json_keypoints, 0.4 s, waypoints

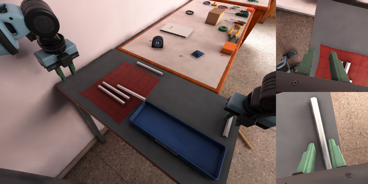R 470 -290 35, 22 -11 -97, -47 -88 -1, 28. L 532 326 110, 6 12 -99, 87 -50 -1, 31. Base. Head 8 50. Camera 212 11 441, 64 9 -77, 14 -99 0
{"right": {"points": [444.0, -276.4, 151.8, 481.6, -268.5, 35.6, 458.7, -311.0, 35.3]}, "left": {"points": [525.2, 312.0, 228.8, 554.6, 313.4, 109.7, 510.3, 338.9, 110.0]}, "base": [0.0, 0.0, 0.000], "head": [0.143, 0.874]}

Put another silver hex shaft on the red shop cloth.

{"right": {"points": [449.5, -279.1, 132.1, 487.3, -271.1, 15.9, 464.4, -313.5, 15.6]}, "left": {"points": [525.3, 312.0, 228.7, 554.7, 313.5, 109.6, 510.4, 338.9, 109.9]}}
